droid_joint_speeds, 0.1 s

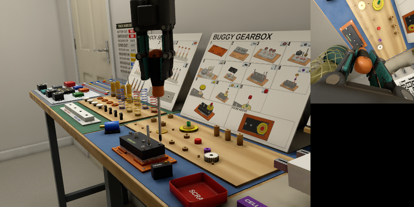R joints 102 41 79 107 -82 -84 -138, 716 -123 202, 0 0 -100, 38 -93 0, 30. Torso joints 708. Camera 213 -556 291, 73 64 -24, 65 -76 -6

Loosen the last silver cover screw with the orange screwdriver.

[0.07, 0.00, -0.09, 0.02, 0.03, 0.05, 1.96, 0.81, -0.001]
